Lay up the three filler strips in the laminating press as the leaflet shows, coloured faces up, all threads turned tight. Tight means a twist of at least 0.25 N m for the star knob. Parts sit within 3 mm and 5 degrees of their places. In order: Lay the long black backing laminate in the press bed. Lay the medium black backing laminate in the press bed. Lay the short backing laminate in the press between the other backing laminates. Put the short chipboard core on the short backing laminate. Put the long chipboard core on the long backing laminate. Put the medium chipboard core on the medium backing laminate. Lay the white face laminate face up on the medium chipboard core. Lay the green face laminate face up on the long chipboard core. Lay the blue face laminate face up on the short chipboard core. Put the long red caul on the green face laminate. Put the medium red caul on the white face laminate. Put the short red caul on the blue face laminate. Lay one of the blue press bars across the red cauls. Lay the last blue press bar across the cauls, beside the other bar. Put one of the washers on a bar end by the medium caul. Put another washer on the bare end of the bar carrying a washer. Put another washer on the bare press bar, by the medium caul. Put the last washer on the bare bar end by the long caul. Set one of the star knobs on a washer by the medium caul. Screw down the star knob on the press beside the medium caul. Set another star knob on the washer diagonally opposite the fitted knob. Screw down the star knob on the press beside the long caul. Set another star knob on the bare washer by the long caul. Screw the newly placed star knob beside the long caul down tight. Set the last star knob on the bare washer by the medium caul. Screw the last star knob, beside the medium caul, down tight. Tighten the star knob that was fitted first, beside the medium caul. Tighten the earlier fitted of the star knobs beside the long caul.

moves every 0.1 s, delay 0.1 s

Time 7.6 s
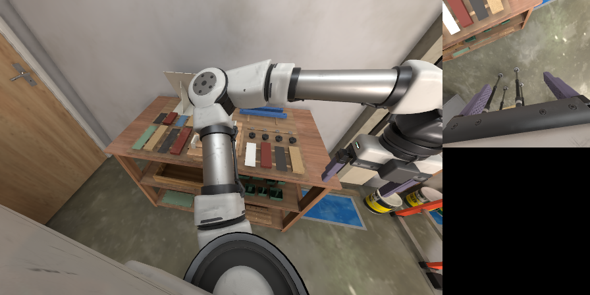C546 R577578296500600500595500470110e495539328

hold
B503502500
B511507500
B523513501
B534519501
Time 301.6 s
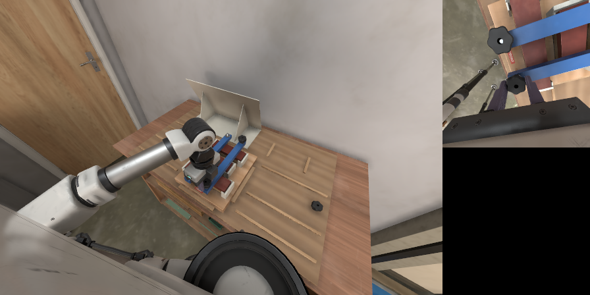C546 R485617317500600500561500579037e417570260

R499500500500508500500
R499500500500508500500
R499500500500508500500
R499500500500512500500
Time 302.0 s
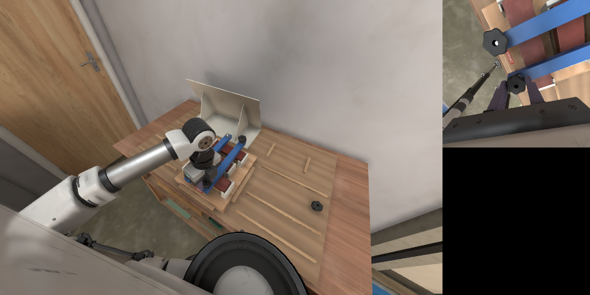C546 R485617317500600500569500572037e417571260

R499500500500518500500
R499500500500516500500
R499500501500511500500
R499500501500509500500e501495500
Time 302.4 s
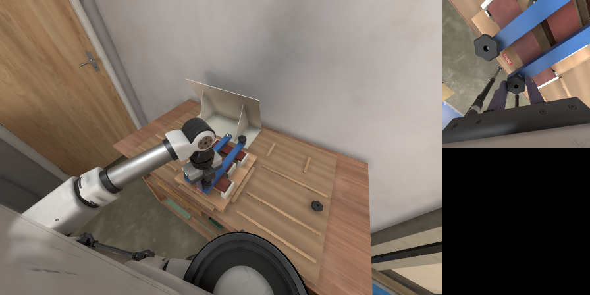C546 R485617317500600500582500557037e417573261

R499500500500508500500e501490498
R499500500500508500500e502488498
R499500500500508500500e502489498
R500500500500508500500
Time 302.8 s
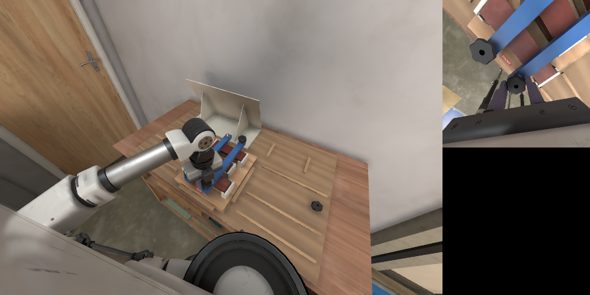C546 R485617317500600500588500548037e417568260

R500500500500508500500
R499500500500508500500
R500500500500500500500
hold
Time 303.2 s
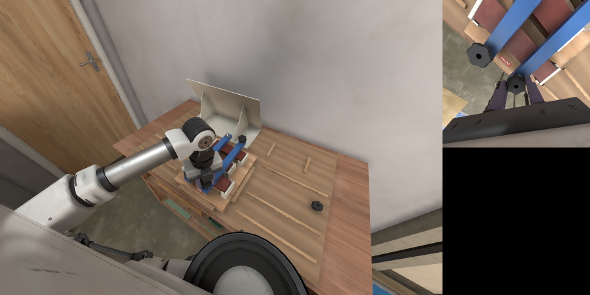C546 R485617317500600500591500541037e417569260

hold
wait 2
R500500500500499500500
R500500500500503500500
R500500500500506500516
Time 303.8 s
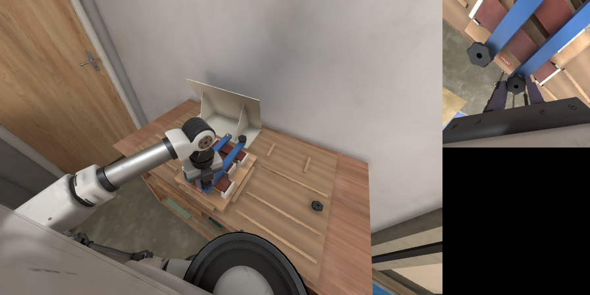C546 R485617317500600500591500542037e417569260

R500500500500506500500
hold
hold
hold
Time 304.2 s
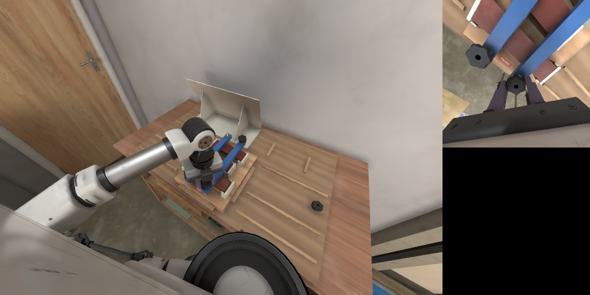C546 R485617317500600500593500538049e417569260

hold
hold
hold
R500488500
R503477500500499500500
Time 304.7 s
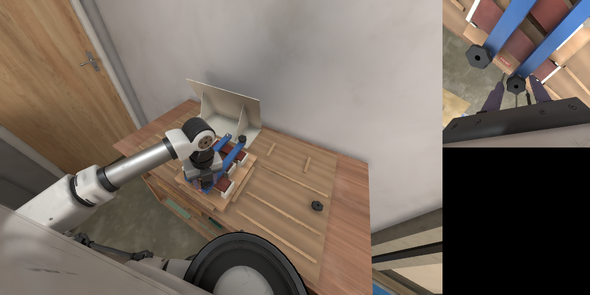C546 R485616317500600500593500537053e417568260

R520476498500495500500
R539482495500490500500
R553491494500487501500
R560499494500486500500
